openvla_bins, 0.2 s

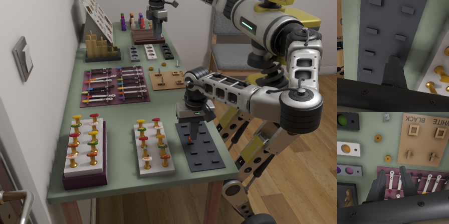R -51 -352 1295, -1 82 57, 49 50 -71, 27. L 81 77 921, 0 82 57, -98 10 -15, 0. Base. Camera 636, 1 -82 -57

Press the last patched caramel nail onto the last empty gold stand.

128 128 128 128 128 128 63 126 118 136 128 128 128 2 128 128 128
